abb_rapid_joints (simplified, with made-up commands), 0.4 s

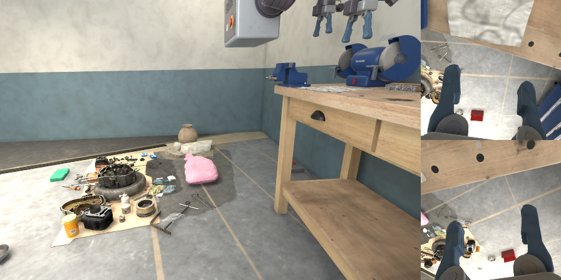R joints 166 -13 -27 139 -22 -33 -15, 268 -284 1063, 0 0 -100, 5 -100 0, 72. L joints 143 -3 67 99 53 -48 20, 310 -19 1118, 0 0 -100, 4 -100 0, 72. Torso joints 529. Base. Camera -245 -980 969, 8 95 -30, 100 -9 -2
T_ROB_R: MoveAbsJ [166.2,-13.4,-27.5,138.9,-21.6,-32.6,-15.4], v10, fine, tool0;
T_ROB_R: g_MoveTo 71.7;
T_ROB_L: MoveAbsJ [143.3,-2.7,66.7,99.3,53.4,-48.3,19.6], v10, fine, tool0;
T_ROB_L: g_MoveTo 72.0;
Set_torso [529.1];
Set_base [0.0,0.0,0.0];

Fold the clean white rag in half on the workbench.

T_ROB_R: MoveAbsJ [165.9,-15.1,-14.3,138.4,-20.3,-29.4,-29.5], v150, fine, tool0;
T_ROB_R: g_MoveTo 58.7;
T_ROB_L: MoveAbsJ [136.9,4.0,68.9,108.7,57.2,-38.8,46.3], v100, fine, tool0;
T_ROB_L: g_MoveTo 58.5;
Set_base [0.0,-0.1,0.0];
